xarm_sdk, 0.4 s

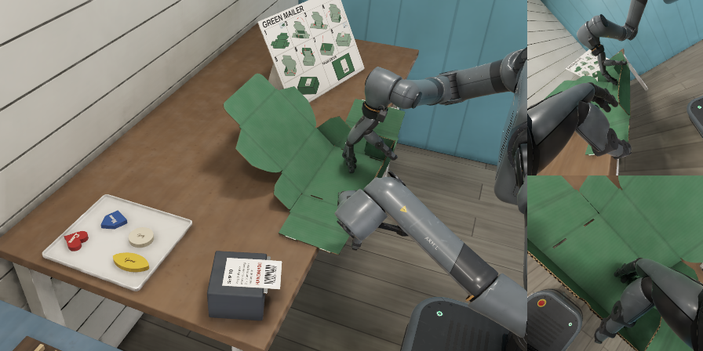R 424 -45 827, -49 -4 -87, 87 9 -49, 96, tips 17 -12 122, 29 106 123, 6 105 125, -18 107 121. L 385 268 864, 8 -24 -97, -28 92 -26, 72, tips 16 -2 123, 28 -90 125, 6 -91 124, -17 -91 121. Base. Camera 220 1181 1682, 31 -74 -60, -92 -39 1
right.set_servo_cartesian([423.7, -45.1, 827.1, -150.5, -0.2, 95.5])
right.set_gripper_position(850)
right.move_thumb(16.8, -11.7, 122.3)
right.move_index(29.0, 105.8, 123.3)
right.move_middle(5.6, 105.3, 124.8)
right.move_ring(-18.0, 107.1, 121.3)
left.set_servo_cartesian([384.7, 267.9, 864.1, -165.0, 0.5, -162.8])
left.set_gripper_position(634)
left.move_thumb(16.4, -2.4, 123.1)
left.move_index(27.6, -90.4, 124.7)
left.move_middle(5.6, -90.6, 124.1)
left.move_ring(-16.5, -91.1, 121.1)
base.move(0.0, 0.0, 0.0)

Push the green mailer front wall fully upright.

right.set_servo_cartesian([422.8, -45.5, 820.0, -149.5, -0.2, 95.5])
right.move_thumb(17.8, -7.7, 123.3)
right.move_index(28.7, 105.9, 123.2)
right.move_middle(5.6, 116.3, 123.0)
right.move_ring(-17.8, 107.1, 121.3)
left.set_servo_cartesian([314.7, 305.2, 847.5, -158.0, 0.0, -163.8])
left.set_gripper_position(631)
left.move_thumb(16.5, -2.4, 123.1)
left.move_index(27.5, -90.6, 124.7)
left.move_middle(5.6, -90.5, 124.1)
left.move_ring(-16.6, -90.9, 121.1)
base.move(0.0, -0.1, 0.0)
